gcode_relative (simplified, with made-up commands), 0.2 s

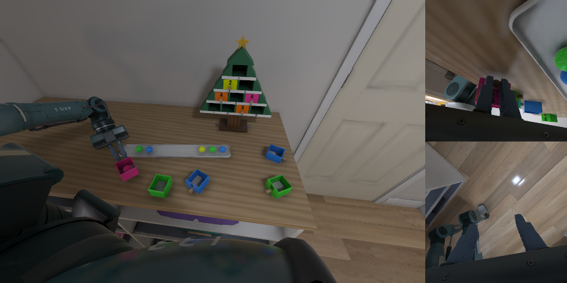R 248 -420 118, -1 0 -100, -26 -97 1, 60. L 295 493 44, -28 -57 -77, 90 -44 0, 11. Base. Head 26 43. Camera 104 36 488, 66 32 -68, 44 -90 0

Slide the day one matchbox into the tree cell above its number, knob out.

T2 G91 G1 X19.6 Y-22.7 Z16.8 A-0.3 B-0.2 C8.9 S8.3
